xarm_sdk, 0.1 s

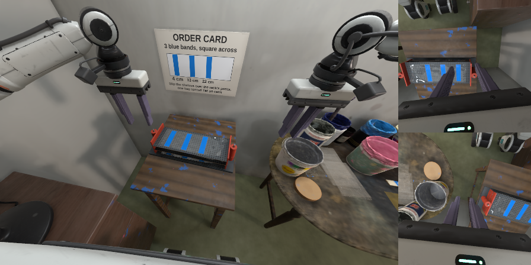R 464 -248 288, 0 0 -100, 0 100 0, 26. L 474 247 288, 0 0 -100, 1 100 0, 58. Base. Head 6 47. Camera 149 8 599, 68 7 -73, 10 -100 0
right.set_servo_cartesian([463.7, -247.8, 287.8, 179.9, 0.0, 179.9])
right.set_gripper_position(170)
left.set_servo_cartesian([474.3, 246.8, 288.1, -179.8, 0.2, 179.7])
left.set_gripper_position(387)
base.move(0.0, 0.0, 0.0)
head.move(5.6, 47.1)

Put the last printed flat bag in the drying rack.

finish()
